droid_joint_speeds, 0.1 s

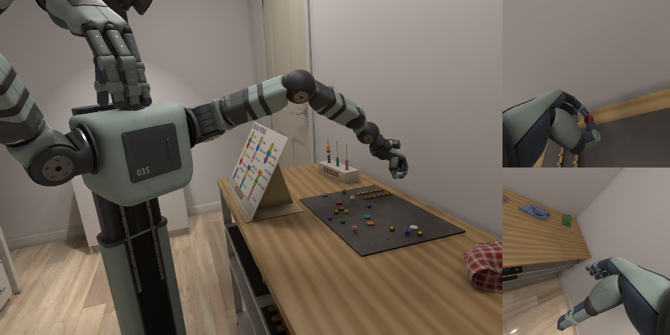R joints 158 27 53 78 75 -32 -44, 517 -220 467, 0 0 -100, 100 0 0, 81, tips 13 -10 103, 18 89 104, 3 90 105, -11 90 102. L joints 113 26 -51 74 -18 -2 65, 477 676 95, 30 -4 -95, -12 -99 0, 5, tips 15 -26 90, 15 -50 92, 6 -38 54, -9 -36 48. Torso joints 730. Base. Camera 886 -377 482, -70 65 -28, 70 71 -9

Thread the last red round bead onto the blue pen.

[0.00, 0.00, 0.00, 0.00, 0.00, 0.00, 0.00, 0.00, 0.000, 0.000, 0.000, 0.000, 0.000, 0.000, 0.000, 0.000, 0.000, 0.000, 0.000, 0.000, 0.39, 0.23, -0.39, 0.34, -0.25, 0.16, -0.35, 1.00, 0.000, 0.000, 0.000, 0.000, 0.000, 0.000, 0.000, 0.000, 0.000, 0.000, 0.000, 0.000, 0.000, 0.000, 0.000, 0.00]
